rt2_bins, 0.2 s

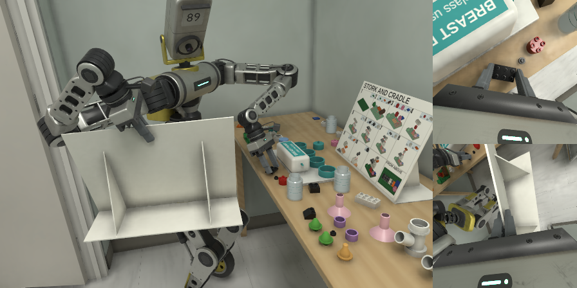R 219 -441 301, 12 45 -88, 50 -79 -34, 3. L 365 22 24, 45 -6 -89, -12 -99 0, 47. Base. Camera 753 -1004 552, -48 80 -36, 87 49 -9

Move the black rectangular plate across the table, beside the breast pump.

0 128 128 128 128 128 128 254 129 128 124 128 128 128 170 128 128 128
